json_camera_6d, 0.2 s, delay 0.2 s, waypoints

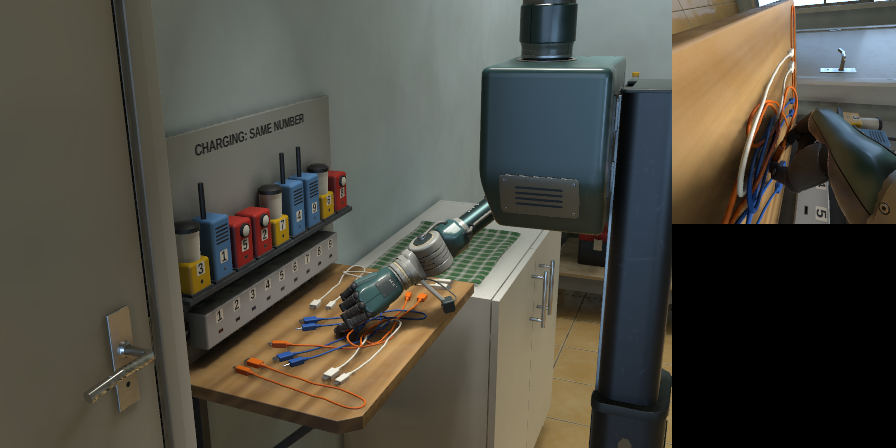R 17 200 1429, -69 56 46, -44 18 -88, 11, tips 18 30 124, 15 67 126, 7 45 64, -10 42 57, -22 42 52. Base. Camera 625, -3 -96 -29
{"arm": {"position": [0.017, 0.200, 1.429], "rotation": [0.577, 0.806, -0.130, -0.444, 0.177, -0.878], "gripper": 0.011, "thumb": [0.018, 0.030, 0.124], "index": [0.015, 0.067, 0.126], "middle": [0.007, 0.045, 0.064], "ring": [-0.010, 0.042, 0.057], "little": [-0.022, 0.042, 0.052]}, "base": [0.000, 0.000, 0.000]}

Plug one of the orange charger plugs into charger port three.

{"arm": {"position": [0.018, 0.198, 1.429], "rotation": [0.579, 0.804, -0.133, -0.446, 0.177, -0.877], "gripper": 0.017, "thumb": [0.024, 0.023, 0.125], "index": [0.015, 0.066, 0.126], "middle": [0.007, 0.045, 0.063], "ring": [-0.010, 0.042, 0.057], "little": [-0.022, 0.042, 0.052]}, "base": [0.000, 0.000, 0.000]}
